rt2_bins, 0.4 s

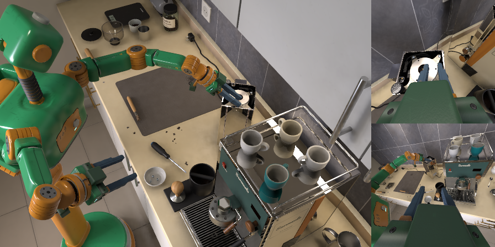R 421 -158 486, 31 80 -51, 81 -51 -30, 44. L 602 362 257, 76 13 -64, 18 -98 1, 22. Camera 716 -569 1262, -20 59 -78, 95 32 0

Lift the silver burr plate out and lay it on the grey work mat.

0 128 128 128 128 128 128 114 128 128 134 128 128 128 255
